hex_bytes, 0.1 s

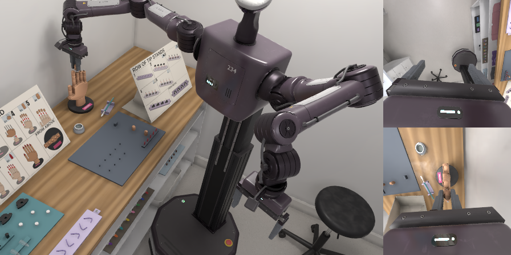R -397 979 1426, 0 100 -1, -88 0 47, 17. L 276 739 512, 0 100 0, -72 0 70, 110. Base. Camera 2064, 10 66 74, 99 -15 0

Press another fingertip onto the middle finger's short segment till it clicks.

7FC7F48197FB7E3800FF9800800800800800800000800800800
